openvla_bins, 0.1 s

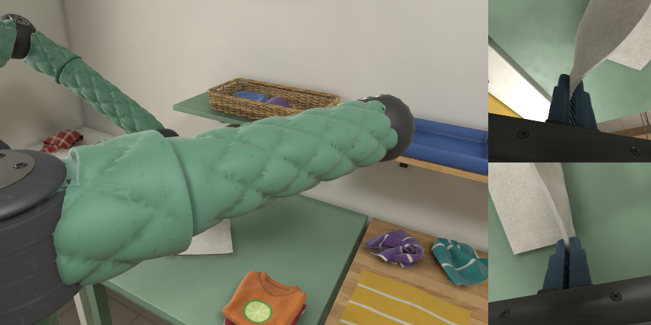R -68 109 1145, -20 86 48, -8 -50 86, 3. L -281 121 1133, -27 84 47, 21 53 -82, 3. Base. Camera 1558, 3 -89 -46

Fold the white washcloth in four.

129 130 125 133 128 129 0 129 130 124 132 129 129 1 128 128 128
